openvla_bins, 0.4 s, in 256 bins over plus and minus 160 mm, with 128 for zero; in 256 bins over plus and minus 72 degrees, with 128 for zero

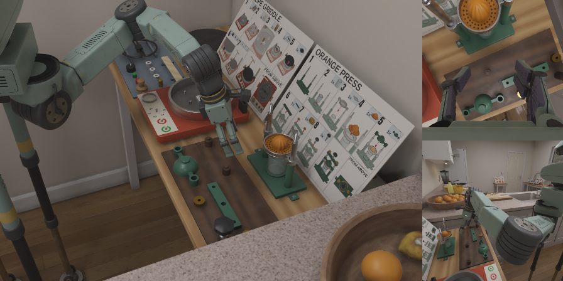R 59 -5 1219, 34 70 63, -2 67 -74, 80. Base. Camera 947, 1 -76 -65

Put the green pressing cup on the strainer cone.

71 137 157 130 137 156 192 128 128 128
